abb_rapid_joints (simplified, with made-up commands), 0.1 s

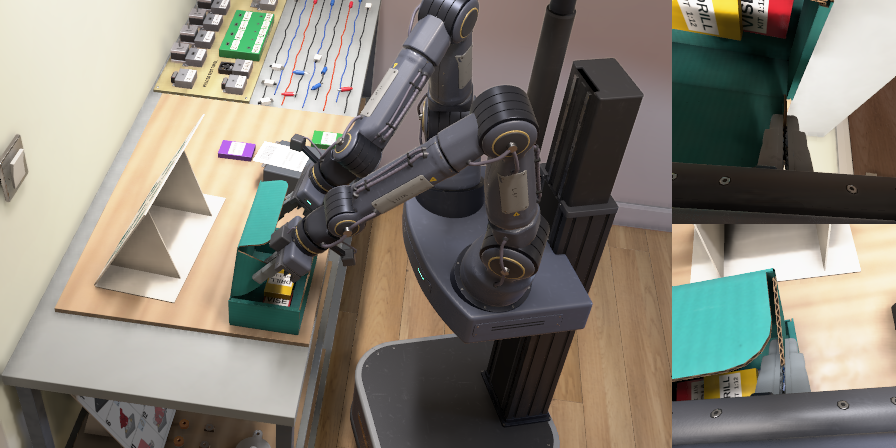R joints -68 40 -30 107 -50 44 102, 466 -13 147, 59 -27 -76, -43 -90 -1, 2. L joints -31 20 -28 115 -3 9 -12, 531 161 147, 62 -18 -76, 26 97 -1, 2. Torso joints 471. Base. Camera 697 1329 1330, -19 -72 -67, -98 20 6
T_ROB_R: MoveAbsJ [-68.0,39.9,-30.4,107.1,-49.8,44.4,102.2], v10, fine, tool0;
T_ROB_R: g_MoveTo 1.9;
T_ROB_L: MoveAbsJ [-30.7,20.0,-28.3,115.0,-3.1,9.1,-12.0], v10, fine, tool0;
T_ROB_L: g_MoveTo 1.9;
Set_torso [471.0];
Set_base [0.0,0.0,0.0];

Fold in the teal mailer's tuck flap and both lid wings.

T_ROB_R: MoveAbsJ [-79.2,48.4,-38.3,113.4,-60.9,39.7,122.2], v500, fine, tool0;
T_ROB_R: g_MoveTo 0.4;
T_ROB_L: MoveAbsJ [-11.0,18.4,-10.6,125.6,-5.8,-12.7,-15.3], v800, fine, tool0;
T_ROB_L: g_MoveTo 0.0;
Set_base [0.0,-0.1,0.0];
